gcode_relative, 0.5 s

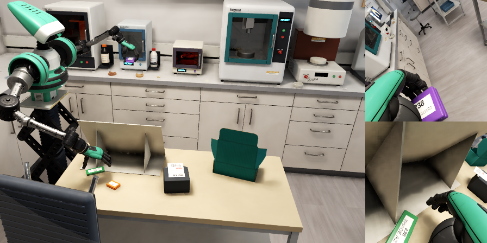R 444 -478 906, -8 15 -99, 88 48 0, 96, tips 15 -12 123, 21 106 124, 4 106 125, -12 107 121, -28 104 102. L 422 403 1191, 1 0 -100, -100 -9 -1, 53, tips 15 -13 124, 22 -80 125, 3 -81 125, -12 -81 121, -28 -77 109. Base. Camera 959 -1764 1818, -6 89 -45, 100 9 3

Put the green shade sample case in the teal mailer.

T1 G91 G1 X-15.8 Y21.6 Z-32.4 A-0.7 B-2.2 C-0.1 S96.0
T2 G91 G1 X0.0 Y0.0 Z0.0 A0.0 B0.0 C0.0 S38.0
